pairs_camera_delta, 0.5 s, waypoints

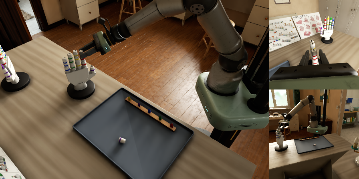R -232 -165 902, -88 47 5, -32 -68 66, 34. Base. Camera 743, 1 -70 -71

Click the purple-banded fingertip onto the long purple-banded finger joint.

position x=+1 y=-12 z=-15 rotation rx=+0.2 ry=+0.1 rz=-1.1 | base forward=+0 left=+0 turn_left=+0.0
